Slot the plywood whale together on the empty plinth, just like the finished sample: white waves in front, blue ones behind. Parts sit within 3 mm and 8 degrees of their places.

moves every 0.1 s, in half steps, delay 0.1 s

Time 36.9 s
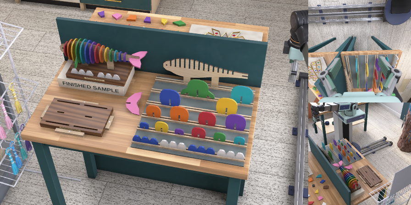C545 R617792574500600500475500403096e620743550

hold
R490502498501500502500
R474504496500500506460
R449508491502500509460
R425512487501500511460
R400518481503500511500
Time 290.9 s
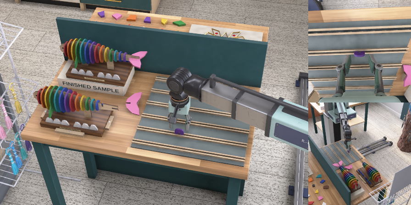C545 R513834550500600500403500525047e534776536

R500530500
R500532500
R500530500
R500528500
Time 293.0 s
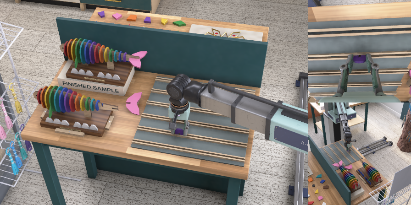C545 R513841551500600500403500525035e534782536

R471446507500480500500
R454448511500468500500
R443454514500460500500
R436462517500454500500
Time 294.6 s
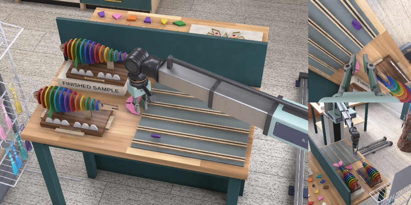C545 R476819561500600501418501443009e497763547

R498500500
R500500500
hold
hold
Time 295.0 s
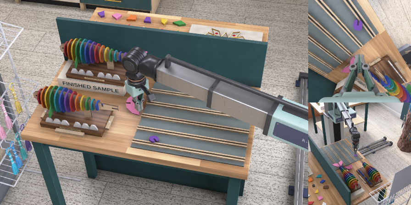C545 R475818561500600501419501441000e497763548

R505504495502506500500
R514510487503516503540
R519516480507528506540
R522520477509534506540
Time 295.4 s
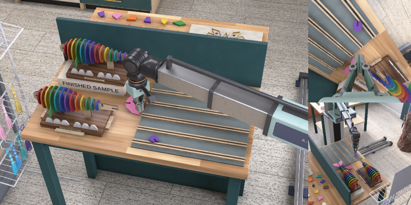C545 R476819560500600501418501443000e498763547

R524520477511538507540
R524520477511540507519
R524520477511542507500
R524520477513542505500
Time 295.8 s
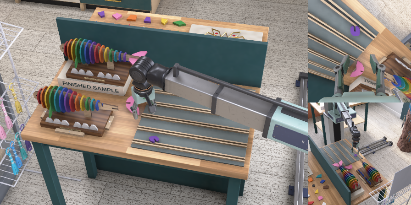C545 R480823556496600508407500464056e503766540

R522520477513542505500
R525520475514540503500
R525520475512540503500
R524520477512540501500
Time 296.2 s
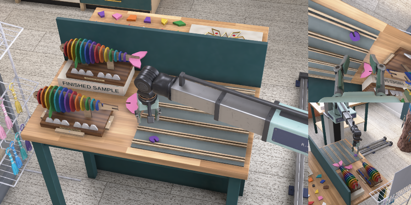C545 R484825553496599515401499484056e508769532

R524520477512540501500
R522520477512536501500
R522524477510530501500
R521526481508522500500
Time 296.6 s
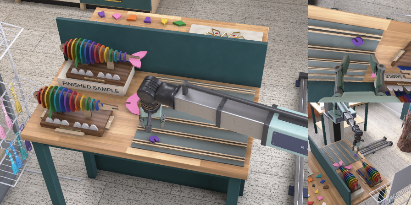C545 R488829548500597523400498509056e510773525

R517530484504514501500
R511534488
R506530493
R503522497
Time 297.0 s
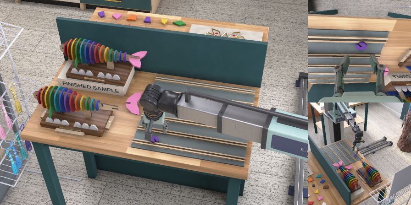C545 R491834546502597526401498517056e512777521

hold
hold
R500502500
hold
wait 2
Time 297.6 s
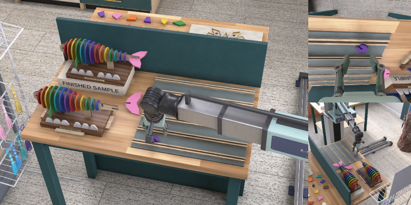C545 R491836546502597526401498517056e513780520

R495510505501504496500
R490518508500506494500
R485528511500508492500
R487530509498508491500
R492532506
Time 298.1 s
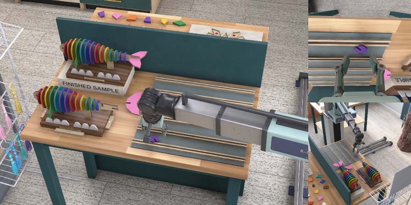C545 R490838546504597526402500519056e510782521

R497532503
R500528502
R500520500
R500510500
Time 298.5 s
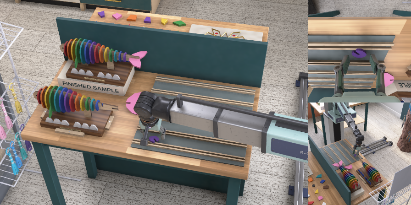C545 R489844547508597525402503522056e507786523

hold
hold
R500500500500500500474
hold
hold
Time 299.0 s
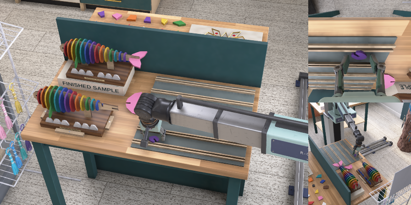C545 R489845547508597525402503522056e507788523

hold
hold
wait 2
R502504500500500500490
hold
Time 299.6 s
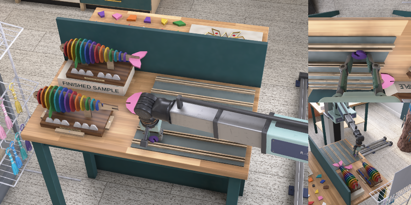C545 R489845547508597525402502522037e507787523

hold
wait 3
R502496500
R502488500500502498500
R500480500504510499500
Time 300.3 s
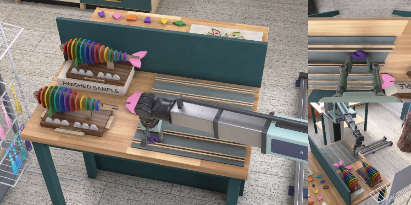C545 R489845547508597525402502522037e507787523

R500476502509518498500
R501476504511528497500
R502478507514534495500
R503478511514538495500
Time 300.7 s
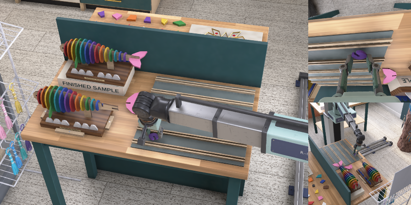C545 R489841548512595528405502532037e505785521

R505480514516538496500
R506484516514538493500
R508488518515538491500
R507490520515538491500
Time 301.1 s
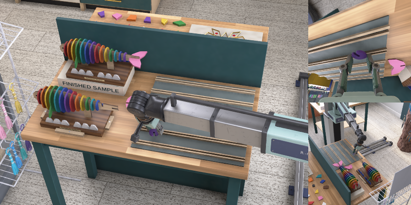C545 R490838550521592532415502552037e501783521

R507492522515536491500
R507494522513536491500
R507496522511532490500
R507500522508526492500
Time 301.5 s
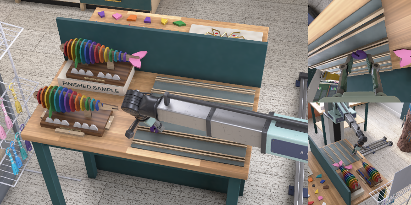C545 R491837553533588533427501569037e496784524

R507506520505520495500
R504512516
R502518509
R501518504
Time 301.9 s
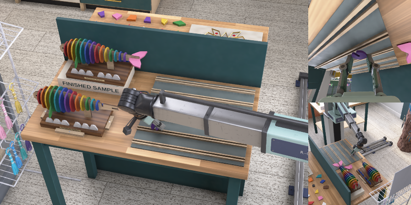C545 R492838557539586532435501576037e493786528

R500514500
R500508500
hold
hold
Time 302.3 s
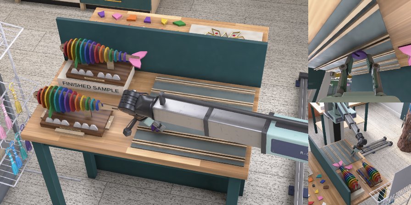C545 R492840557539586532436501576037e493788528

hold
R500504500500500498500
R500508502499502498500
R500512502497502495500
R500514502
R502512500
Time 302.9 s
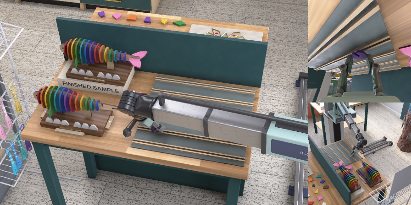C545 R492841557540586531436502577037e492789529

R502510500
R500508500
R500508500
hold
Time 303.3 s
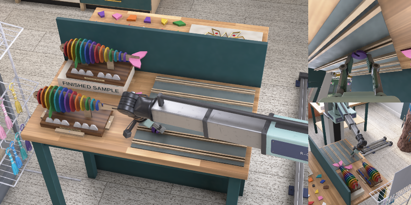C545 R492843557541586531436503577037e491791529

hold
hold
R500502500500500500510
R500502500500500500505
hold
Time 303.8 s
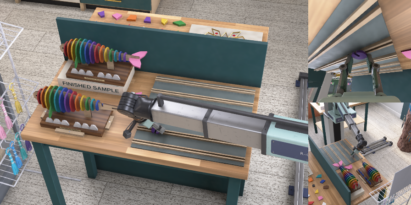C545 R492843557541586530436503577037e491791529

hold
R500500500500500500512
hold
hold
